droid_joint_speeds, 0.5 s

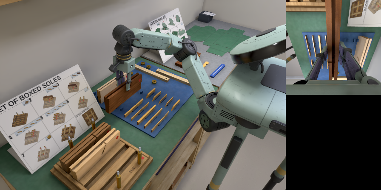R joints 34 121 -65 92 -56 110 -20, 629 163 212, 0 1 -100, 100 1 0, 30. Torso joints 596. Base. Camera 92 779 831, 44 -63 -64, -80 -59 3

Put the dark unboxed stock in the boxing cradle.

[-0.59, 0.00, 0.01, -0.07, -0.03, 0.03, 0.54, 0.84, 0.000, 0.000, 0.000, 0.000]
